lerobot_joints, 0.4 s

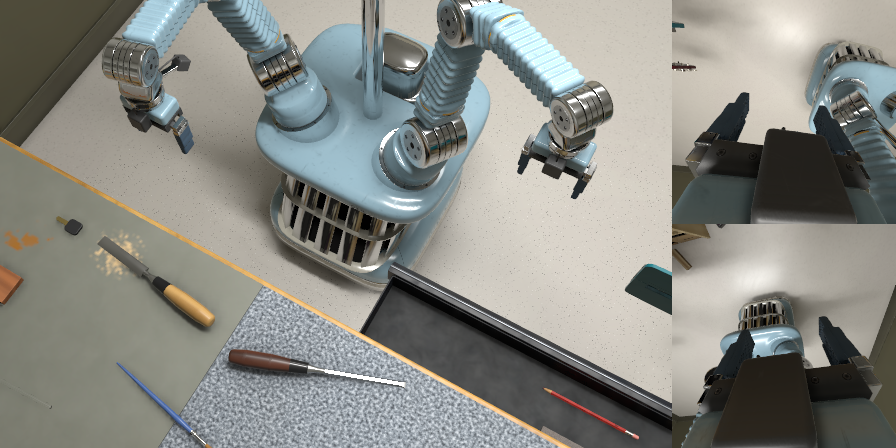R joints -49 9 -32 73 -15 104 14, 424 -203 857, 0 0 -100, 0 -100 0, 94. L joints 57 -27 5 88 -10 102 -56, 160 471 855, 0 0 -100, 0 -100 0, 94. Torso joints 198. Camera 888 503 2079, -34 -24 -91, -50 86 -4
{"right_j1.pos": -49.3, "right_j2.pos": 9.5, "right_j3.pos": -32.4, "right_j4.pos": 73.5, "right_j5.pos": -14.6, "right_j6.pos": 104.1, "right_j7.pos": 14.1, "right_grip.pos": 100, "left_j1.pos": 56.9, "left_j2.pos": -26.6, "left_j3.pos": 4.6, "left_j4.pos": 88.1, "left_j5.pos": -10.3, "left_j6.pos": 102.2, "left_j7.pos": -56.1, "left_grip.pos": 100, "t1.pos": 198.2}

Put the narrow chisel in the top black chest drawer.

{"right_j1.pos": -49.3, "right_j2.pos": 9.4, "right_j3.pos": -32.2, "right_j4.pos": 73.9, "right_j5.pos": -14.6, "right_j6.pos": 103.8, "right_j7.pos": 14.4, "right_grip.pos": 100, "left_j1.pos": 56.8, "left_j2.pos": -26.8, "left_j3.pos": 4.6, "left_j4.pos": 88.6, "left_j5.pos": -10.3, "left_j6.pos": 101.9, "left_j7.pos": -56.0, "left_grip.pos": 100, "t1.pos": 242.0}
